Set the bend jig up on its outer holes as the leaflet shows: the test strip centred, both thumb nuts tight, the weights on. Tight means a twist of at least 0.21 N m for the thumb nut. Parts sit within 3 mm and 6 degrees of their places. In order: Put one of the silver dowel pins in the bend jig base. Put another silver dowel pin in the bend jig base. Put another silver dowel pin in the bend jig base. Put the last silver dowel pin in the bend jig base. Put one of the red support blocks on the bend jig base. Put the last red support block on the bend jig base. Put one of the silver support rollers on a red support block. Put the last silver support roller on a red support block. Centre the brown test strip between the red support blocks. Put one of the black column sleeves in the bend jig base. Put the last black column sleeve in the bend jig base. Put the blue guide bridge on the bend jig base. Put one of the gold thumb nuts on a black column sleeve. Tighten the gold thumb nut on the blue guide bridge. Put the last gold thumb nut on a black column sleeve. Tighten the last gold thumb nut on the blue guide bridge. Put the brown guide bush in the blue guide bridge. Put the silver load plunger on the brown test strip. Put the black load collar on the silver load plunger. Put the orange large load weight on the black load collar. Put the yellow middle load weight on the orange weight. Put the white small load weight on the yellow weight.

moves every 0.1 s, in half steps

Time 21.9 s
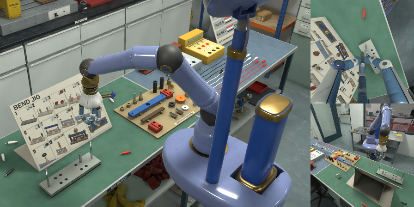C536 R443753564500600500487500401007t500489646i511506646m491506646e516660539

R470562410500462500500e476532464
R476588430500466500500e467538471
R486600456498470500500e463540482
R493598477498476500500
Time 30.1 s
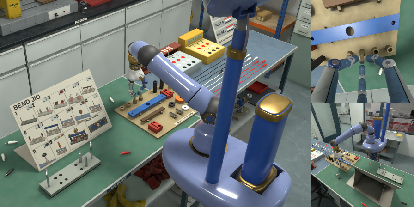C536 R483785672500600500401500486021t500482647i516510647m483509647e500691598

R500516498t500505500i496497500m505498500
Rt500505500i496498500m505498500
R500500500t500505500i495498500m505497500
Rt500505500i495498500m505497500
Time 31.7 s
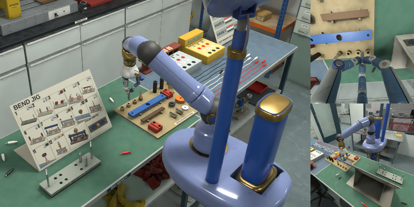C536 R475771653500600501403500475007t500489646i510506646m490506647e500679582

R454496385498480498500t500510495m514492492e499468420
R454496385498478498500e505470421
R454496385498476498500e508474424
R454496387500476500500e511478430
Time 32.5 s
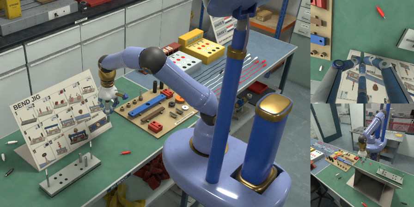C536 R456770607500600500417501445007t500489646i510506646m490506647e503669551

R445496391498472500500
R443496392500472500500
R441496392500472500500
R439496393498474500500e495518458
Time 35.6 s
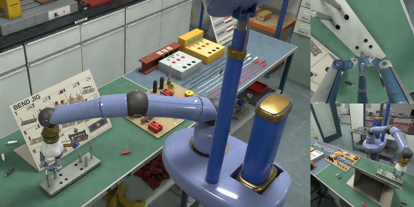C536 R411785531499600499465498406007t500489646i510505646m490506647e490701528

R500520500
R500512500
hold
hold
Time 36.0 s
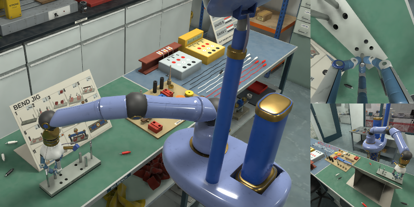C536 R411788531499600499465498406007t500489646i510505646m490506647e489702528

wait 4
Rt500505497i494496496m507496496
Rt500499500i499500500m501500500
Ri501500500m499500500
Rt500499500i501501500m499501500
Rt500498500i502501500m498501500
Rt500497500i502501500m498501500
Rt500491500i507504500m492505500
Ri507505500
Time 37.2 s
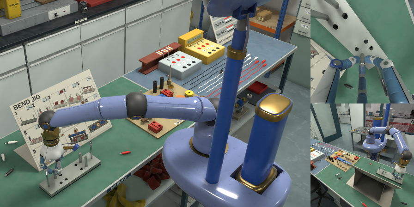C536 R411788531499600499465498406014t500485647i513507647m487507647e489702528

Ri506504500
Rt500497500
hold
hold
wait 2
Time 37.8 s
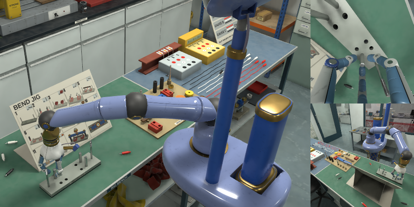C536 R411788531499600499465498406030t500477647i520511647m480512647e489702528

R502486500
R502458502
R506426509500502502500
R513402520500510500500e523444503
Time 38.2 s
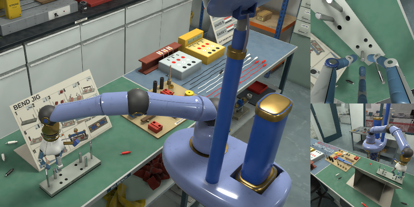C536 R411782531499600499465498406030t500477647i520511647m480512647e491697528

R528404543500516500500e529434502
R547428573500520498500e537426508
R562460595500524498500e538428514
R569488605500526498500e533438519
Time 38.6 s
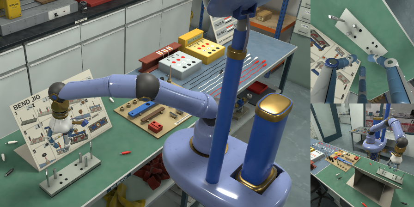C536 R420764545498600498452497413030t500477647i520511647m480512647e499681530

R572504609500528498500e528452522
R572510611502530498500e520462526
R572512611502532498500e514470528
R570512609502534498500e511476530
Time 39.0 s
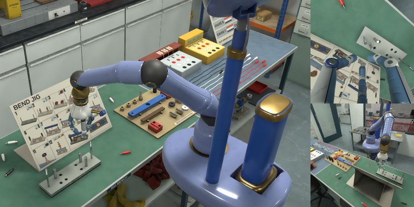C536 R433766565498600498436497423030t500477647i520511647m480512647e504672536

R570510609502534498500e506482534
R568510610502534498500e502486536
R566510610502536498500e497492542
R562510611502536498500e492498545
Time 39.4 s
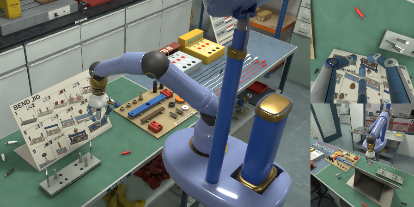C536 R450769592499600499417498445030t500477647i520511647m480512647e505668544

R560510614502536498500e488504548
R560510614502536500500e485508553
R558508614500536500500e484514557
R556510614500534500500
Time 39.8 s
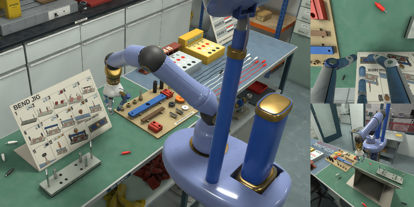C536 R463771616499600499405499469030t500477647i520511647m480512647e502670556

R553510615502534500500
R553508615502534500500
R551508616502532500500e486534575
R551510616502530500500e488540576
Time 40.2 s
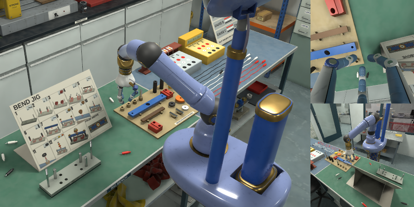C536 R472773638499600499400499491030t500477647i520511647m480512647e499675572

R549510616502526500500e496540583
R549510618502524500500e504542589
R550510614502522500500e510542590
R547510608502520500500e517544586
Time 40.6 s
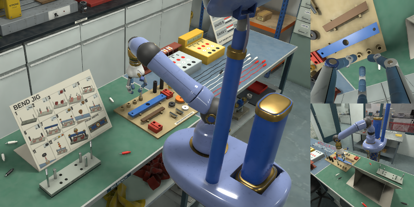C536 R483775664500600499401500510030t500477647i520511647m480512647e500685591

R536514586502516502500e518540572
R523524556502510502500e513534548
R510524528e505522523
hold
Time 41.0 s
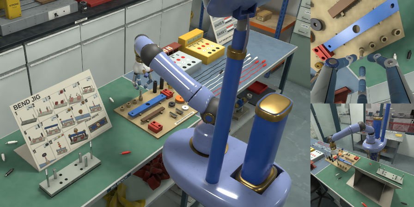C536 R490779680500600499402500521030t500477647i520511647m480512647e503692603

R500502502
hold
hold
hold
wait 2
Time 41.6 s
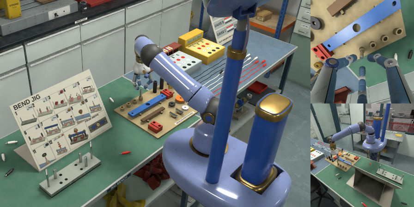C536 R490780680500600500402500520030t500477647i520511647m480512647e503692603

R500518500t500505500i496498500m505497500
R502534500500502500500
R502538500t500505500i496498500m505497500
R500532498t500505500i496497500m505497499
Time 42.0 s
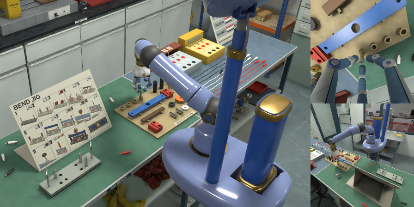C536 R491786680500600500402500521021t500482647i516510647m484509647e502695604

R500518500t500505500i496497500m505497499
Rt500505500i496497500m505497500
Rt500505500i495498500m504497500
Rt500505500i495498500m504497500
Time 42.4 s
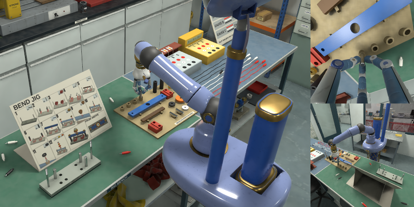C536 R491788680500600500402500521010t500487647i512507647m489506647e502696604

Rt500500499i497499500m501500500
Rt500504498i495497497m506497497
Rt500508495i490494493m511494493
Rt500510495i488493492m513493492
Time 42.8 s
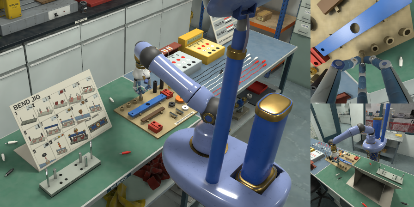C536 R491788680500600500402500521007t500488646i510506646m490506647e502696604

R500494500t500507496i491495494m510494494
R500470500t500507497
R499442494500498500500
R487426468500494500500e496458464
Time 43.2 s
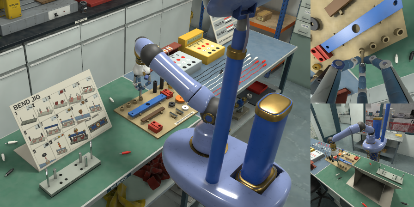C536 R490780679500600500402499520007t500488646i511506646m491506646e503692603

R472426439498488500500e488450439
R457450409498484498500t500509496i489493494m512493493
R449478391500482498500t500510495i488492493m513492492
R445494383500478498500
